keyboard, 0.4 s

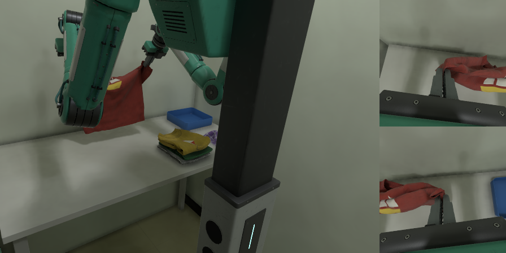R -186 231 1285, -45 82 36, 70 7 71, 3. L -457 225 1069, -35 81 47, 81 0 59, 3. Base. Camera 603, 3 38 92, 100 -9 0

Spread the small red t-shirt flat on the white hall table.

R> x3 L> x3 B 0 45 0.0
